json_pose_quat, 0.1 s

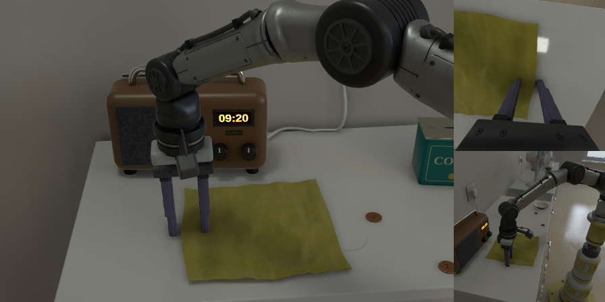R 605 49 813, -1 -2 -100, 59 81 -2, 35. Camera 49 441 1333, 66 -56 -50, -65 -76 -2
{"arm": {"position": [0.605, 0.049, 0.813], "rotation": [0.001, -0.311, -0.951, 0.009], "gripper": 0.035}}

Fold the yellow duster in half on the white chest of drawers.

{"arm": {"position": [0.604, 0.049, 0.810], "rotation": [0.003, -0.310, -0.951, 0.009]}}
